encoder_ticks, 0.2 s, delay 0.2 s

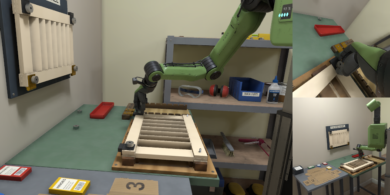R joints -2 37 96 -95 90, 386 -481 63, -2 0 -100, 1 -100 0, 30, tips 15 24 124, 24 69 125, 6 69 126, -10 40 66. Torso joints 829. Base. Camera 745 459 364, -37 -90 -23, -93 37 4
2024,2472,3138,969,3072,30,15,24,124,24,69,125,6,69,126,-10,40,66,829,0,0,2048

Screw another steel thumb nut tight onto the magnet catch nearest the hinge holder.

2013,2479,3147,1012,2929,30,15,24,124,24,70,125,6,69,126,-10,40,66,829,0,0,2048
